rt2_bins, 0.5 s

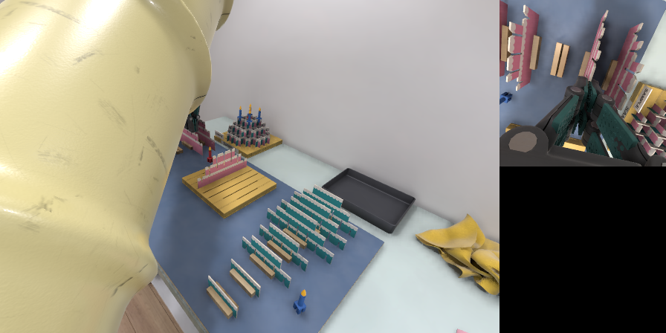R 934 75 898, -1 0 -100, 85 -53 -1, 1. Camera 232 -288 1229, 83 18 -53, 25 -97 6

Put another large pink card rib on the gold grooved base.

0 128 128 149 128 128 128 255
